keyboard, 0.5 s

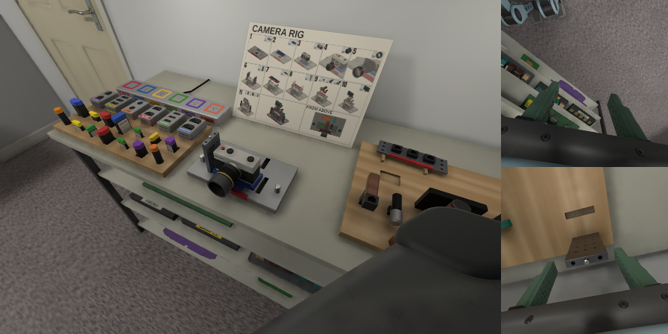R 758 333 272, 0 100 0, 46 0 89, 82. L -350 197 12, 0 100 0, -100 0 -3, 70. Base. Head -27 47. Camera 467, 0 73 69, 100 0 0

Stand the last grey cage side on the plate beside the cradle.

R> f27 w1
